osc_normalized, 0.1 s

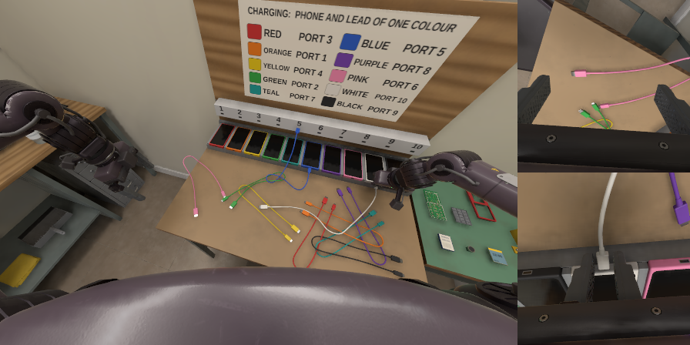R 470 -467 50, 37 -12 -92, 29 96 0, 19. L 415 358 178, 3 -25 -97, 99 12 0, 110. Base. Head 0 55. Camera 125 0 638, 57 0 -82, 0 -100 0

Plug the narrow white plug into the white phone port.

[0.000, 0.000, 0.007, 0.000, 0.000, 0.000, 0.55, 0.000, 0.000, 0.000, 0.000, 0.000, 0.000, -1.00, 0.000, 0.000, 0.000, 0.000, 0.000]
